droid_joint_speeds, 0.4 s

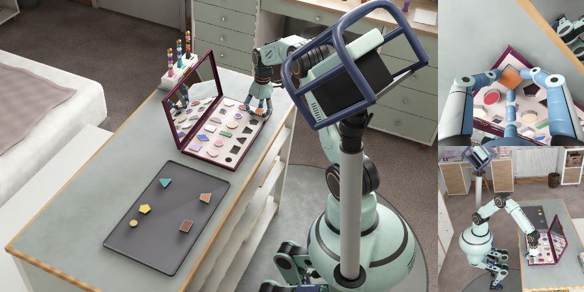R joints 42 31 89 10 51 -146, 395 -364 28, 1 -1 -100, -15 99 -1, 38, tips 0 -27 146, 24 13 146, -23 13 146. Torso joints 157. Base. Camera -97 1076 1272, 30 -66 -69, -90 -44 2

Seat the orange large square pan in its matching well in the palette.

[0.00, 0.00, 0.00, 0.00, 0.00, 0.00, 0.70, 0.000, -0.010, 0.003, 0.013, 0.006, 0.003, -0.014, 0.006, 0.003, 0.000, 0.000, 0.000, 0.000]
